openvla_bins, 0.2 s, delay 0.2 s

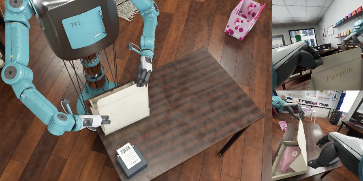R -175 123 1140, 7 1 100, 99 10 -7, 66, tips 15 7 124, 21 88 126, 4 88 125. L 13 -32 1198, -36 91 21, -37 -35 86, 0, tips 17 -41 124, 21 -54 126, 6 -52 124. Base. Camera 1334, -2 -52 -86

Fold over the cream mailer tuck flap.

128 128 128 128 128 128 178 128 128 128 128 128 128 128 128 128 126 127 133 110 136 124 0 128 128 128 128 128 128 128 128 128 128 128 128
